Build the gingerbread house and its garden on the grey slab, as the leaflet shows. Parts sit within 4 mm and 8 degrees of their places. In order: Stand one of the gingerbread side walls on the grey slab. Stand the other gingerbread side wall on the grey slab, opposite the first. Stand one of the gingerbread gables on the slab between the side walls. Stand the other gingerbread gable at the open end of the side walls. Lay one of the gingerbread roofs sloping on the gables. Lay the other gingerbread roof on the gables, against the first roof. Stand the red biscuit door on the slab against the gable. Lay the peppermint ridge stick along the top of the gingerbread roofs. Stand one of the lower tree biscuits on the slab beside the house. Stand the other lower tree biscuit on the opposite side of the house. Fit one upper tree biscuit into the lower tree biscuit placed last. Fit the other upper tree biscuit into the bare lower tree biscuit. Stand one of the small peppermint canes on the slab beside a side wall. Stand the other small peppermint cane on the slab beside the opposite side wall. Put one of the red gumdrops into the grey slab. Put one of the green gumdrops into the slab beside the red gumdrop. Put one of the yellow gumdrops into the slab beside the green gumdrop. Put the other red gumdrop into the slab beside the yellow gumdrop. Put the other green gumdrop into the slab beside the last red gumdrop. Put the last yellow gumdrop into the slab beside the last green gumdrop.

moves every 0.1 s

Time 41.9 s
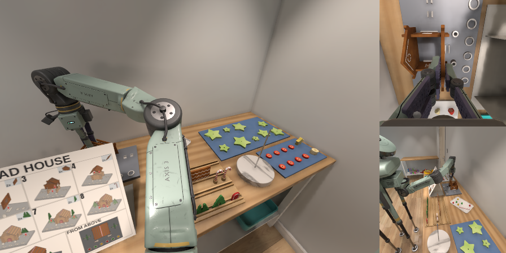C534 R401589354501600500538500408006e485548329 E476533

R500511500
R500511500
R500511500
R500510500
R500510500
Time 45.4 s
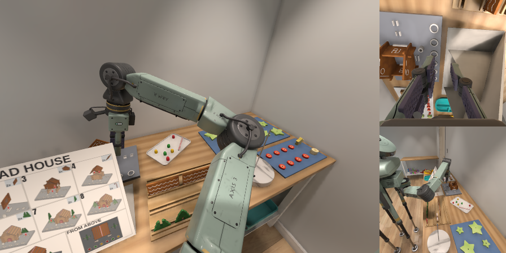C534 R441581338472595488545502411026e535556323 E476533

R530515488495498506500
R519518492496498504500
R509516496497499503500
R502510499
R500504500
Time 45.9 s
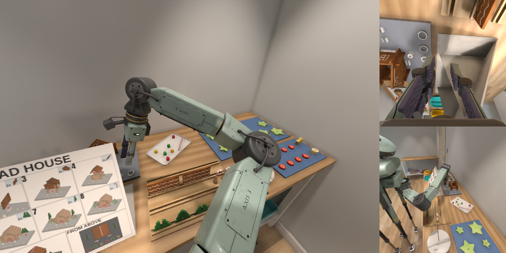C534 R448588336467593483546500411026e547567319 E476533

hold
hold
B495500496
B483501483
B468502467
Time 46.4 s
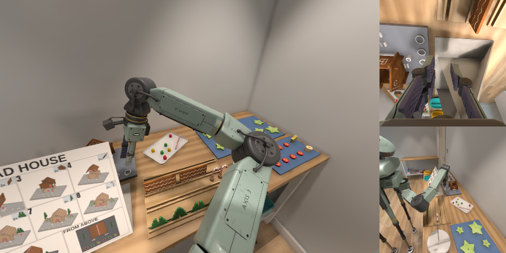C534 R448589335467593482546499411026e545566321 E476533

R502498498 B458503457
B458503458
B469503469
B486501485
hold
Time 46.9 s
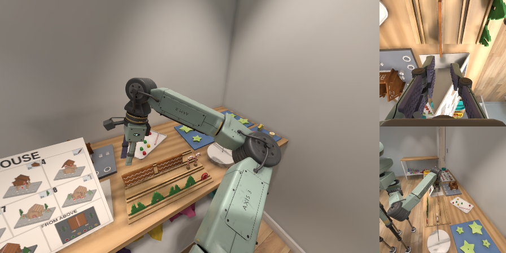C533 R448588336466593483546500411026e547567320 E476533

hold
hold
hold
hold
hold
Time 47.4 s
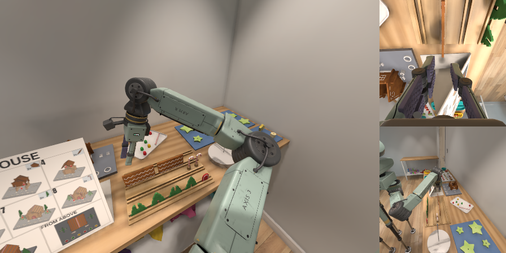C534 R448588335467593483546500411026e547567319 E476533

hold
hold
R500505500
R500510500
R500516500
R500519499
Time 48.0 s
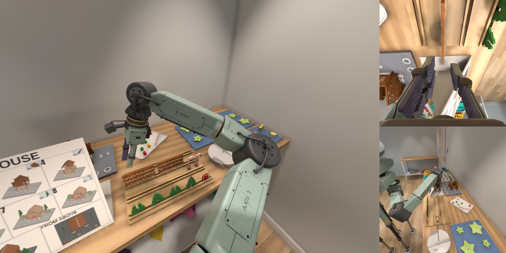C534 R448592335467593483546500411026e548569319 E476533

R499522499
R499522500
R500522500
R500522500
R500519500
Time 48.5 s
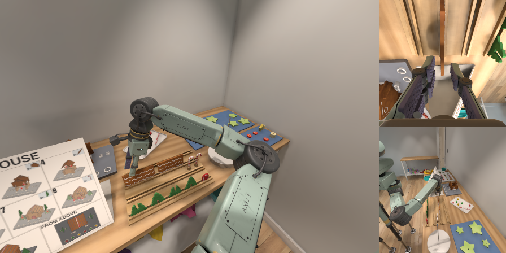C534 R447603335467593482547500411026e549575319 E476533

R500516500
R500512500
R500509500
hold
hold
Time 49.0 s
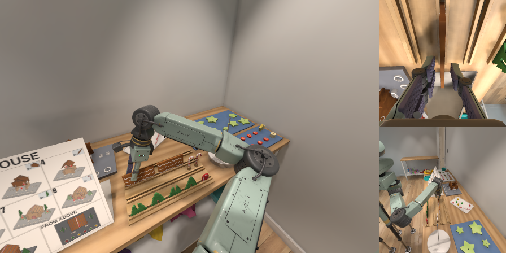C534 R447610335467593482546500411026e550579319 E476533

R500500500500500500481
hold
hold
hold
hold
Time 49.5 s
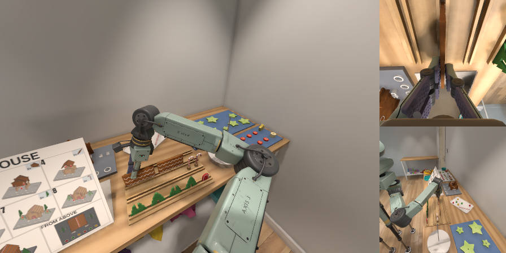C534 R447610335467593483546500411006e550579319 E476533

hold
R500499500
R500493500
R500485501
R497477504502504501500
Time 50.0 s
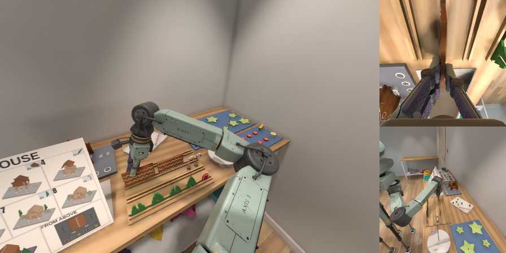C534 R447606336467593483546500411006e550577319 E476533

R492472509504508501500
R486472515506512502500
R480476521507516502500
R477481525507517502500
R475483526508517502500
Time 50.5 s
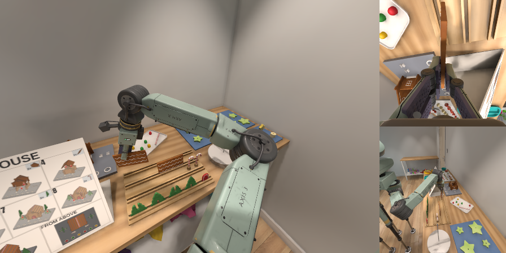C534 R438593346462592503521512403006e545565320 E476533

R474486525508518501500
R472488524508518500500
R470489524508518500500
R470490523509517500500e469482509
R469491521509517500500e464490512
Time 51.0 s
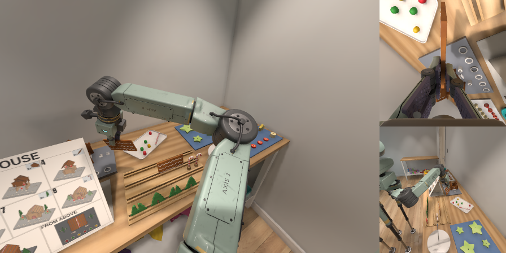C534 R424587357466590526493525403006e531553324 E476533

R468493519508517499500e459495514
R467494518508517498500e453500515
R466495516508518498500e449503514
R464497513508518497500e445497509
R463497511508518497500e443491503
